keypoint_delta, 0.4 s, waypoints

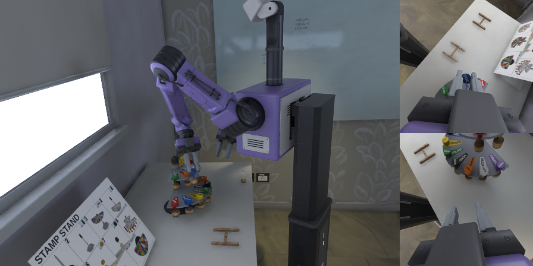R 71 567 1354, -31 82 -48, -84 -1 54, 42. L -62 496 1066, 16 81 -57, -96 -1 -28, 20. Base. Camera 730, -2 31 95, 100 7 0

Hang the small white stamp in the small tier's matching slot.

R549559554590498513571499440 L553516565497501504459500486 B500500500
